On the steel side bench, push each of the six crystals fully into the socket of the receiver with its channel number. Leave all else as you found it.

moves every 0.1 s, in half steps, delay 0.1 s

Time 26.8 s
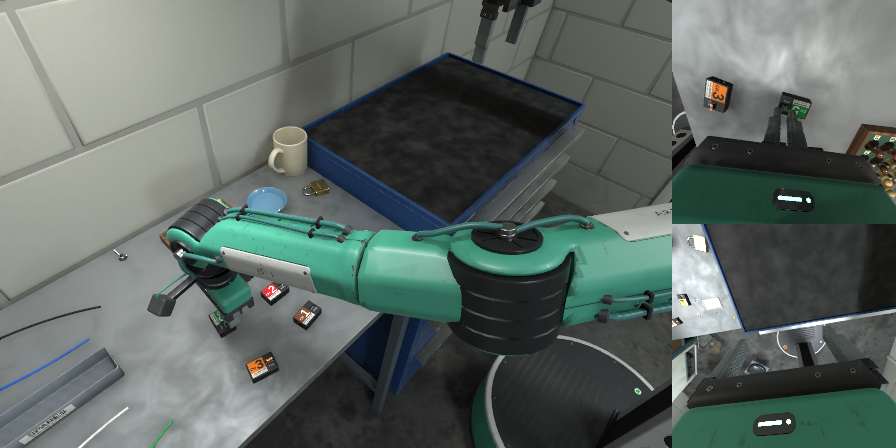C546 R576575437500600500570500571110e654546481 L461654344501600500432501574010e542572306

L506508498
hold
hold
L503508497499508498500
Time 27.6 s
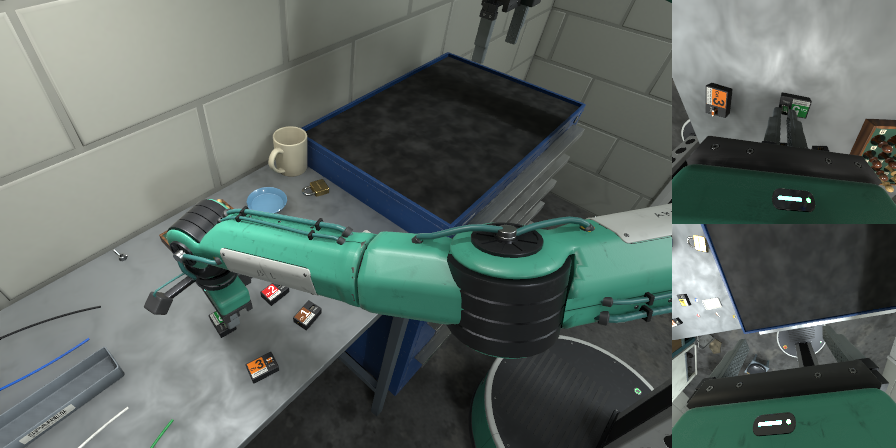C546 R576575437500600500570500571110e654546481 L461654344501600499441501581010e542572305

L504504499499488498500
L504504499499480498500
L502504499500478500500
L502506499500480500500
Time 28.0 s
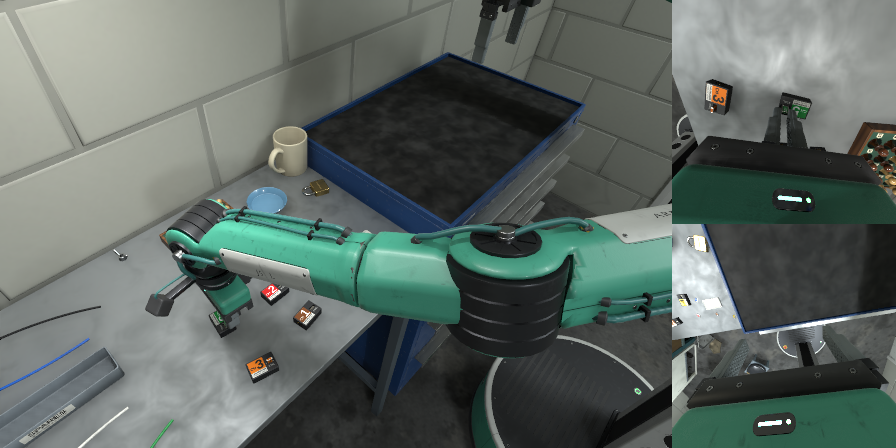C546 R576575437500600500570500571110e654546481 L461654344501600500433501575010e542572306

L504506499500484500500
L506508498498498501500
L506510498498512499500
L505512497499516498500e495506520
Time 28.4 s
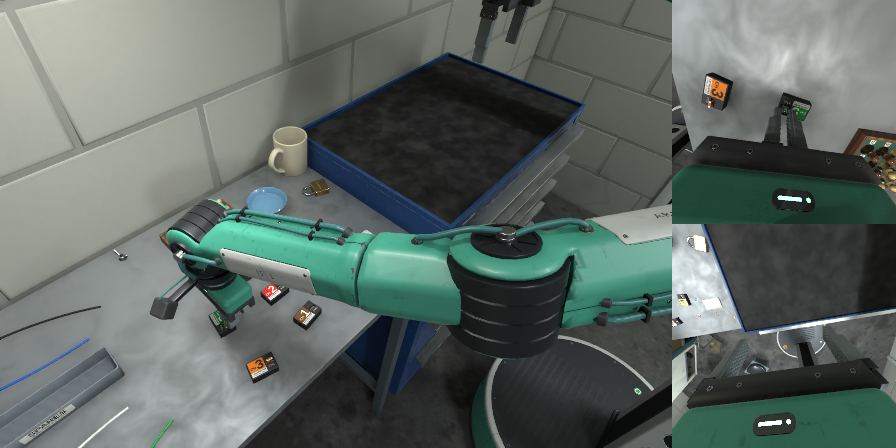C546 R576575437500600500570500571110e654546481 L461654344501600499430501572010e542573306

L506514498499514498500
L506512498
L506512498500504500500
hold
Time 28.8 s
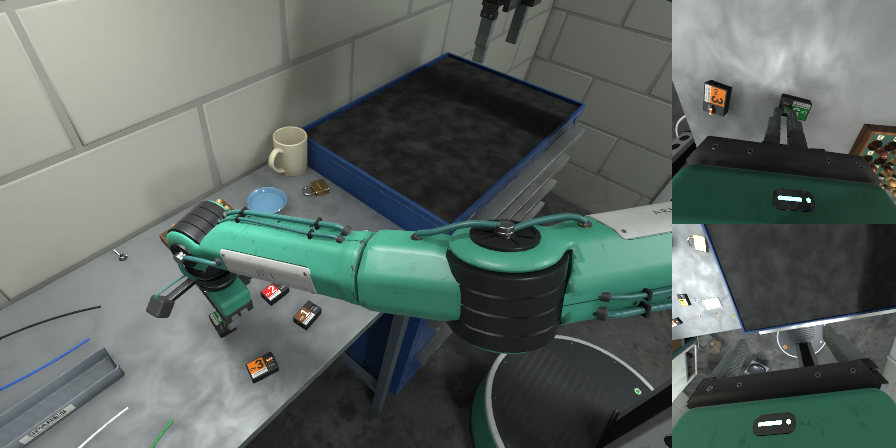C546 R576575437500600500570500571110e654546481 L461655344501600500435501576010e542572306

hold
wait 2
L506506498498500499510
L506500498498500499506
L501484498500500500500
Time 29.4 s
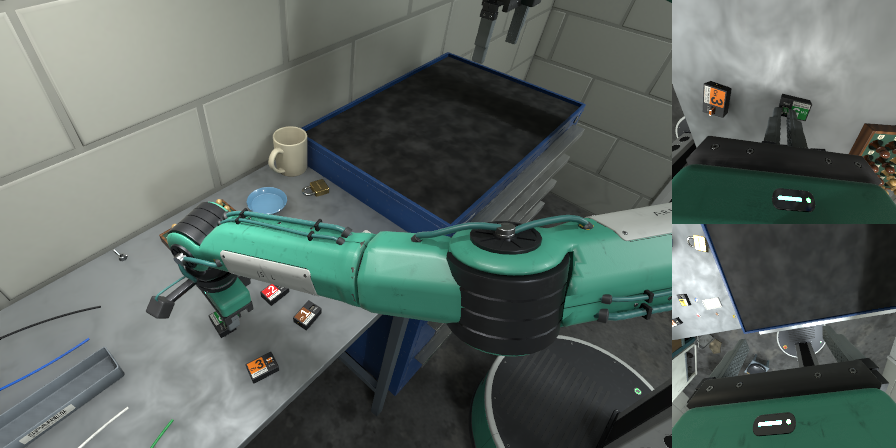C546 R576575437500600500570500571110e654546481 L461655344501600500435501576010e542572306

L497466497
L499468496
hold
L506496498500500500500
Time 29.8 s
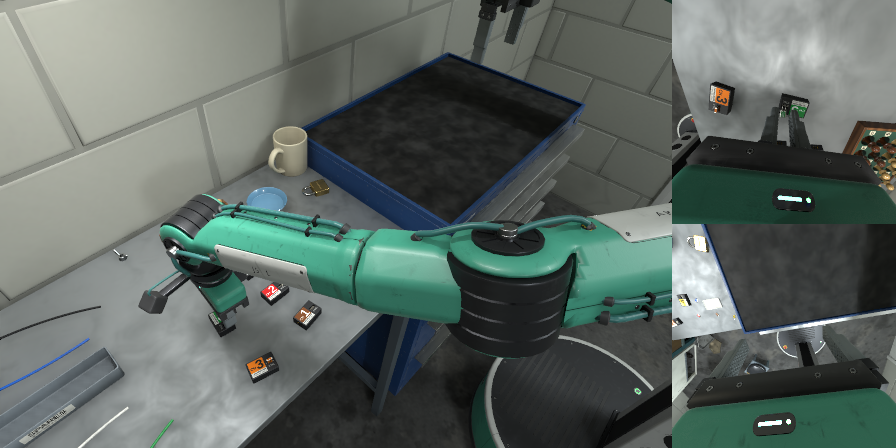C546 R575575437500600500570500571110e655546481 L460651343501600500435501576016e542570305

hold
hold
L504496501
hold
